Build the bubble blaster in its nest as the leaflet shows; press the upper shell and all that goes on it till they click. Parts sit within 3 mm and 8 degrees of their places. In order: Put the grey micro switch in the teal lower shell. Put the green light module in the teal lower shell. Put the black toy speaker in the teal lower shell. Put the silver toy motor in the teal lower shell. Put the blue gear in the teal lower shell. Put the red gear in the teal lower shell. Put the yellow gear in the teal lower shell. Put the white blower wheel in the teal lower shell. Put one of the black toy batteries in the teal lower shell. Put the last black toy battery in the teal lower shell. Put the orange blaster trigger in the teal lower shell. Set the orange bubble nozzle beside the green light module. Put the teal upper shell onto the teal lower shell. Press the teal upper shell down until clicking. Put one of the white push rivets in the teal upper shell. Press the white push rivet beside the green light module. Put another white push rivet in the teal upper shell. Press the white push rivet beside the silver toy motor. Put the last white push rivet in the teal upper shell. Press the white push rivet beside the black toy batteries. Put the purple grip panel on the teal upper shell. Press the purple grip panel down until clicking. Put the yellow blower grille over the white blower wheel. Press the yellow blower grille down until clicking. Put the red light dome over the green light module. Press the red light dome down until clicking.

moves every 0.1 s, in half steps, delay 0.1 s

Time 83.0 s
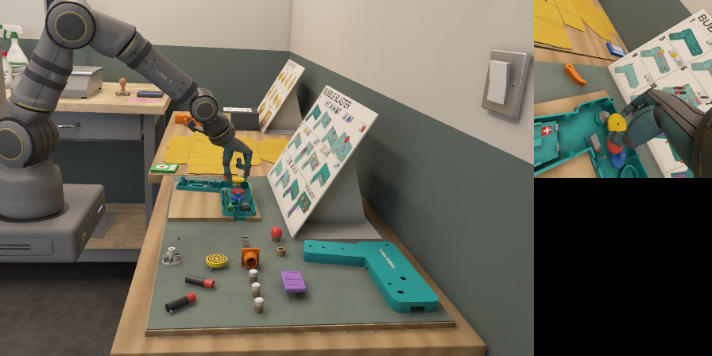C518 R487595548500600500584500554017t513519604i513559605m505538553e407507503

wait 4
R502506500
R502512500
R502518500
R500518500t500509498i502491498
R500514500t500503500i501497500
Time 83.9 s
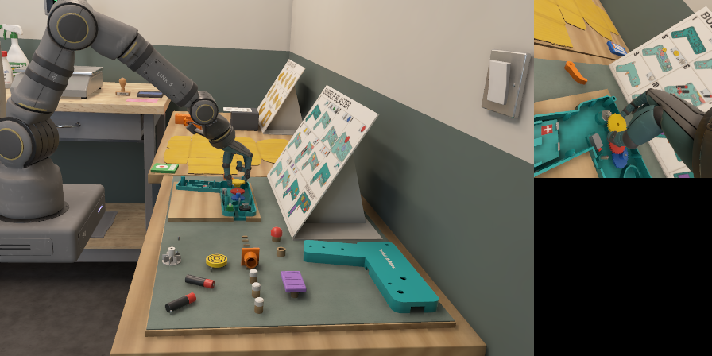C518 R488597548500600499584500554017t513519604i513559605m505538553e408507503

R500510500t500499500i500501500
R500506498i499502500
Rt500499500i499502500
Rt501498500i500502500
R500494498t500496500i500504500
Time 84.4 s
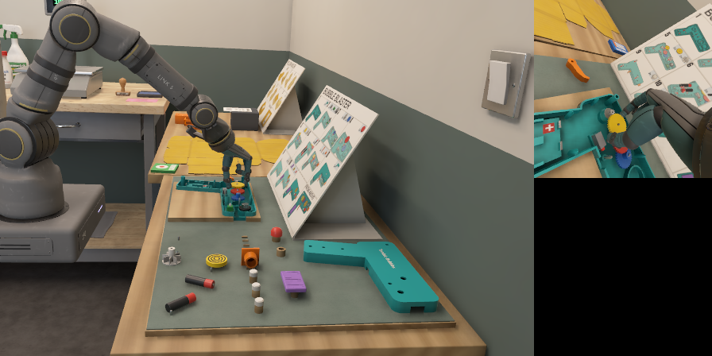C518 R487599548500600500584500554021t512517605i512561605m505538553e409508503

R499470496t500497500m500500501
R497444486t500504500i500496500m500499510
R490434451502502500500t500506500
R477442409500504500500t500506500i500494500
R467462368500508500500t500502500i500498500m500500502
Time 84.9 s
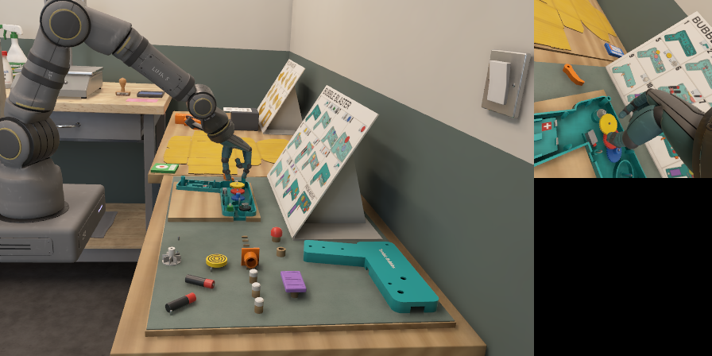C518 R487592545500600500585500553017t512518605i513560605m505537561e405506502

R459478347500508500500t501505499i501494499m500500499
R456490336500508500500t500502500i500498500m500500501
R455496332500508500500t500503499i500497499m500500501
R457496329500510502500t500506499i500494499m500500499
R457496329500510500500t500500501i500501500m499500500
